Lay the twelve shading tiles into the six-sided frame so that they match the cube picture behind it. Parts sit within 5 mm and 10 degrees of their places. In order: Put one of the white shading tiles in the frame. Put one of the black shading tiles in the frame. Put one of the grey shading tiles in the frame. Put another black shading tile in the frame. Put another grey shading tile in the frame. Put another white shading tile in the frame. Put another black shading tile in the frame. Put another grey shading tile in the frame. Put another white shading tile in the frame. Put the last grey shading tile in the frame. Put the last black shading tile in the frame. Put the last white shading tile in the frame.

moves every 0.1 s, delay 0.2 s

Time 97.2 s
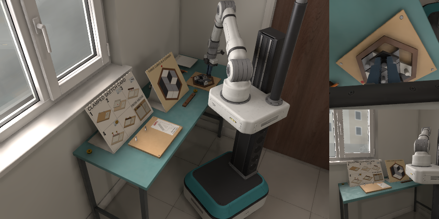C539 R577796719493600496549500413010e585661670

hold
R500501500
R501505499
R501510499
R501513499
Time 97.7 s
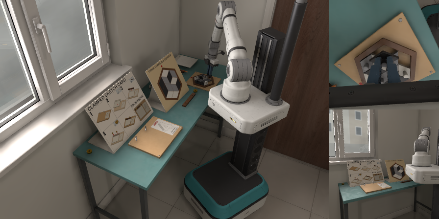C539 R578797719493600496550500413010e585661670

R500514500
R500512500
R500509500
R500505500
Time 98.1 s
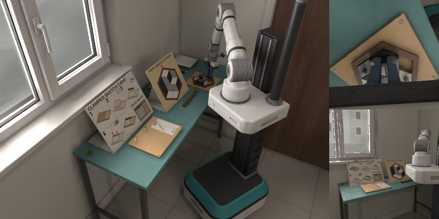C539 R578802718493600496550500413010e585664672

R500503500
R499501500
hold
hold
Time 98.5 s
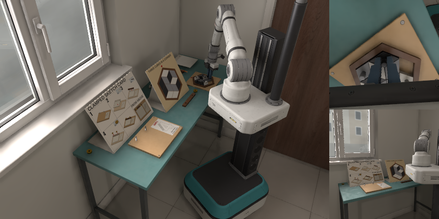C539 R578804718493600496550500413010e585667673

hold
R500500500500500500510
hold
hold
hold
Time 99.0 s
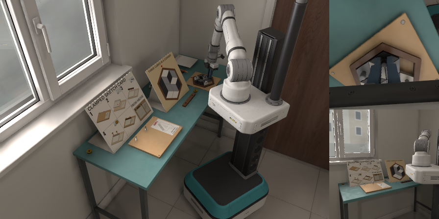C539 R578804718493600496550500413015e585667673

R500497500
R500492500
R497484500
R491476501500501500500
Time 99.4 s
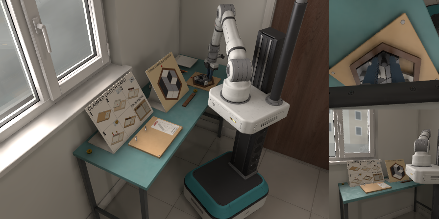C539 R578804718493600496550500413020e585666673

R478475504500504500510
R462481506500509499500
R449489508500514498500
R442495509501518498500
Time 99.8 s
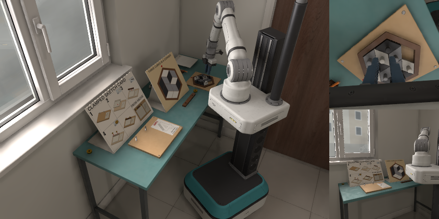C539 R569794720494600497544500410025e580660669

R440499510501520498500
R439500510501522497500
R438500510500522497500
R438500510500521498500
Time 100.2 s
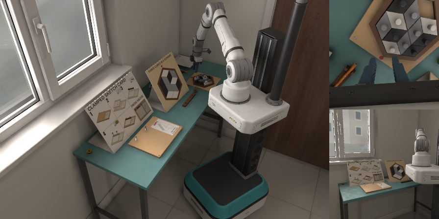C539 R548793723496600499522500402030e569662668

R439500510500518498500
R439500510500514498500
R439500507500509499500
R439501502
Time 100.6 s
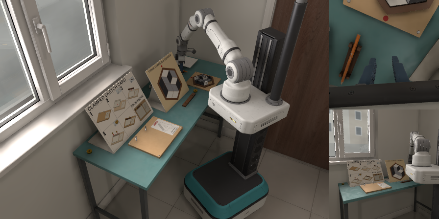C539 R523793727500600500494500400030e554670666

R440500494
R442500483
R448500471
R455500460
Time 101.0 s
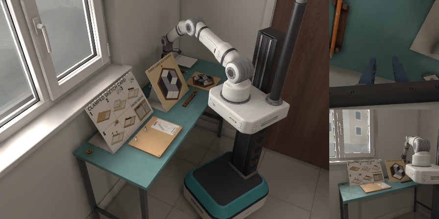C539 R498793727500600499489499401030e541682663

R461499455
R466500453
R471502458
R477503465
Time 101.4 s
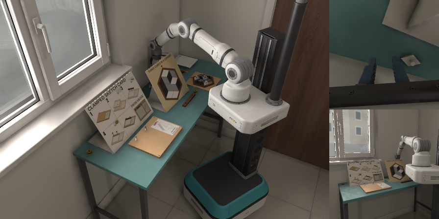C539 R480793710500600500489500401030e530681655

R484505475500500500500
R490506484
R495505492
hold
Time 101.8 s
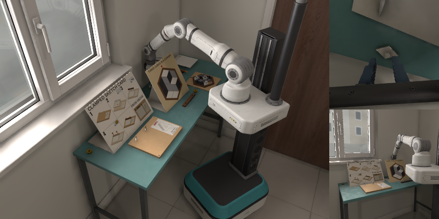C539 R471795697500600500489500401030e523678647

hold
hold
R500505500
R500511500
R500520500
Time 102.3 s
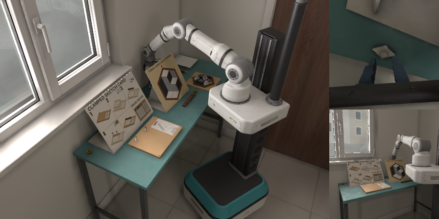C539 R471796696500600500489500401030e523678647

R500524501500500500470
R501521501
R501514501
R500506500
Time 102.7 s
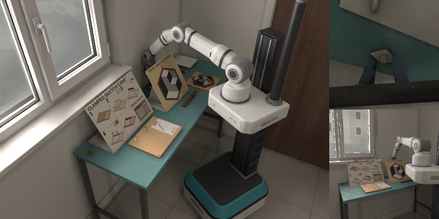C539 R471805696500600500489500401030e521685648

hold
hold
hold
hold
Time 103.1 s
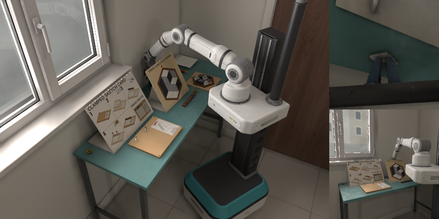C539 R471806696500600500489500401010e521687648

hold
R500493500
R501485501
R503475506
R508470513
R516474528
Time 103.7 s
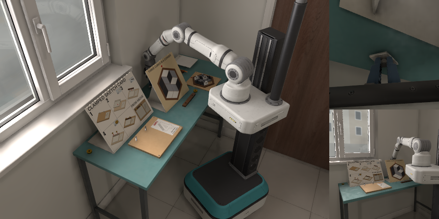C539 R471801697500600500489500401010e522683648

R526482542
R531492552
R533497555
R537500552
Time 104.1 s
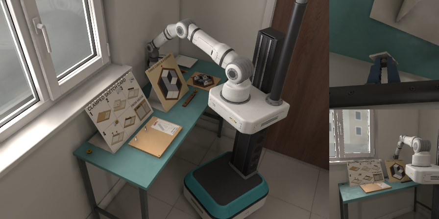C539 R479793709500600500489500401010e527680652

R542500546
R549500533
R554500518
R558499500
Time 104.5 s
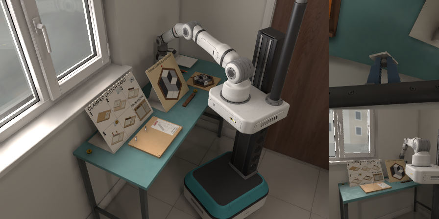C539 R495793729500600499489499401010e537687662

R561499487500501500500
R562499479
R562499476
R561499475
